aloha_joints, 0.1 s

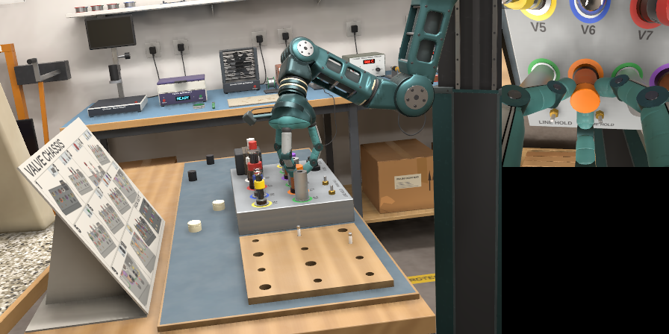R joints 39 8 114 35 -99 131, 395 -176 113, 1 0 -100, -92 -39 -1, 22, tips 0 -19 152, 17 10 152, -17 10 152. Torso joints 771. Base. Camera 1274 640 452, -65 -71 -26, -71 69 -10
[0.684, 0.140, 1.996, 0.614, -1.723, 2.282, 0.15, 0.000, -0.019, 0.152, 0.017, 0.010, 0.152, -0.017, 0.010, 0.152, 0.771, 0.000, 0.000, 0.000]

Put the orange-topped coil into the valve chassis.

[0.681, 0.134, 1.966, 0.608, -1.697, 2.267, 0.05, 0.000, 0.000, 0.142, -0.010, -0.005, 0.135, 0.009, -0.005, 0.135, 0.771, 0.000, 0.000, 0.000]
